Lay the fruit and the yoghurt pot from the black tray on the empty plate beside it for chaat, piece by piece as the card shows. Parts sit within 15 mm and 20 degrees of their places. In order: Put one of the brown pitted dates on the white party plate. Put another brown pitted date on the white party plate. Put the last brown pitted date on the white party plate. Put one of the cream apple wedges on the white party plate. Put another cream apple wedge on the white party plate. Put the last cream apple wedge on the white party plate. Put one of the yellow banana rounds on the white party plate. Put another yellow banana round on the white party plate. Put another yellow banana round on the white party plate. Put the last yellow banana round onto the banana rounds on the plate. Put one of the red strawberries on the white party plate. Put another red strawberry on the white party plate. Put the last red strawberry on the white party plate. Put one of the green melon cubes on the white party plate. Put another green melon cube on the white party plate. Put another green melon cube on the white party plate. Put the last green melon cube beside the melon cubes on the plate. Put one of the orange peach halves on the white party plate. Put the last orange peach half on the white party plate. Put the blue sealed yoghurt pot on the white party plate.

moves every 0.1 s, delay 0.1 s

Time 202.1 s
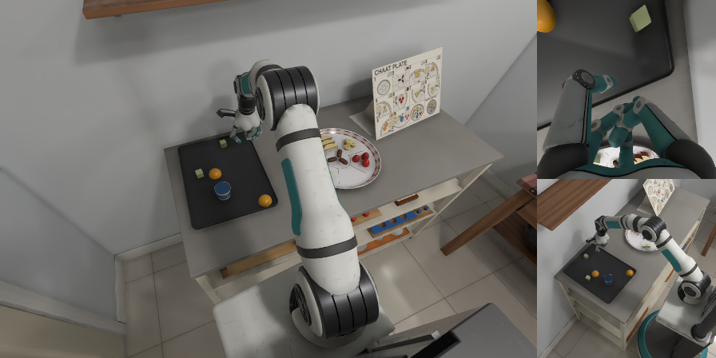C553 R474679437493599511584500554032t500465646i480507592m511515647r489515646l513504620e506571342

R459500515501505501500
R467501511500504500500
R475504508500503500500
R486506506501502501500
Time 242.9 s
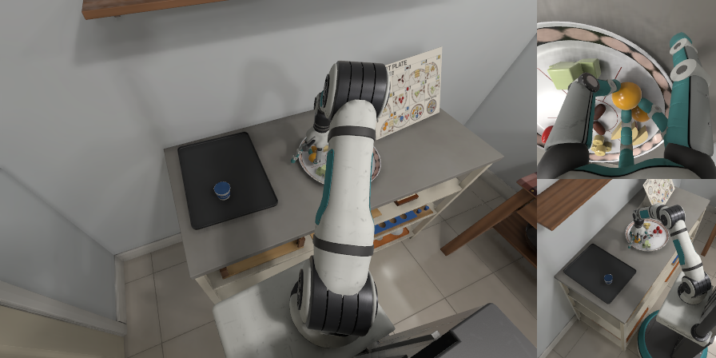C553 R547694422500600500504500600038t500472646i591470645m516522646r484521646l410471645e537567343

R500505499
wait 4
Rt500505498m498496498r503497498
R500501498t500501500m500499500r500499500
Rt500499500m500501500r499500500
Rm500501500r499501500
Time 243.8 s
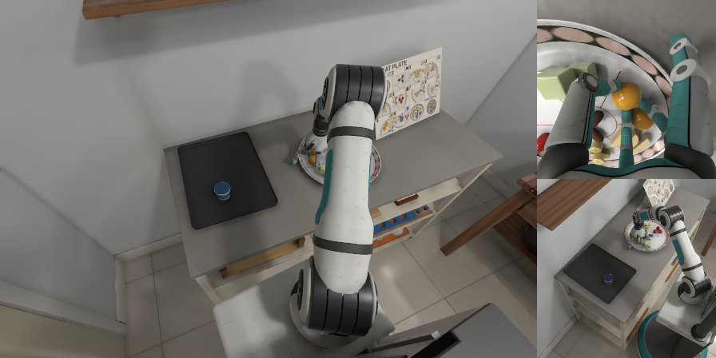C553 R547697422500600500504500600040t500472646i591470645m517523646r484522646l410471645e537569344

Rt500499500m501501500
Rt500498500m501501500r499501500
Rt500494500i501500499m503504500r497504500l498500499
R500500499t500491500i511496493m505507500r494508500l488496493
R500495499t500490501i513496492m506508501r494509501l485495491
R500488499t500492501i513496492m506507501r494508501l485495490
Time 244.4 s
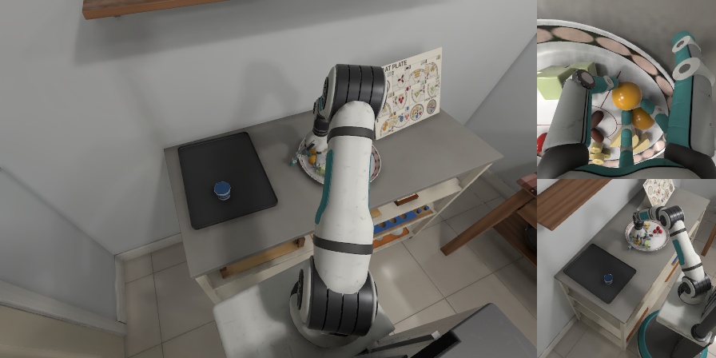C553 R547697422500600500504500600053t500465646i596468642m520528646r480528646l404469642e537569344

R500477499t500499501i512496491m502502501r498502501l488496491
R499470498t500502500i509497492m499499500r501499500l491497493
R499472498t500503500i506498494
R500480499i504499497
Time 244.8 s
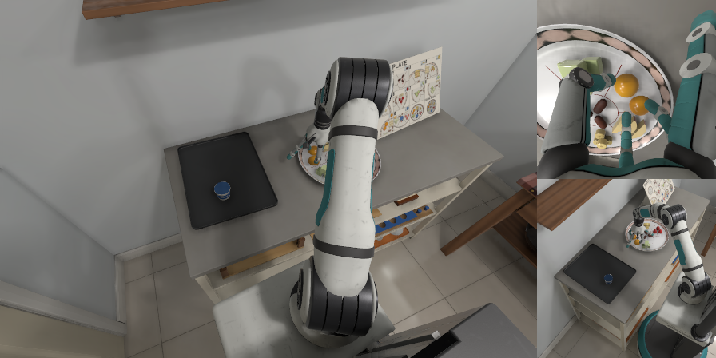C553 R547688422500600500504500600062t500461647i609464633m523531647r477532647l390464632e537564340

R500489500l498499498
hold
hold
hold
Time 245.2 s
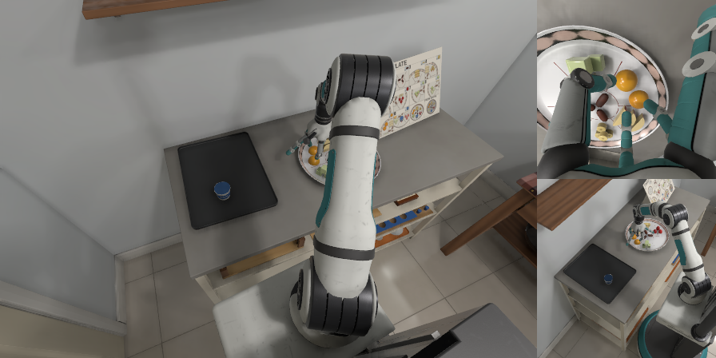C553 R547683422500600500504500600059t500463647i613463629m522530647r478531646l387463629e537562338

hold
hold
hold
R500499498
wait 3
R496493497t500496500m502503500r498503500
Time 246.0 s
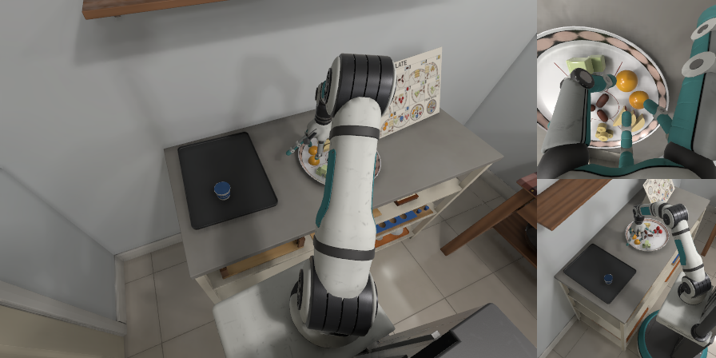C553 R547683422500600500504500600059t500463647i613463629m522530647r478531646l387463629e537562338

R489488494t500493500m504506500r496505500
R476489488t500490500m506508500r494508500
R463493481500501500500t500492500m505507500r495507500
R456496478t500495500
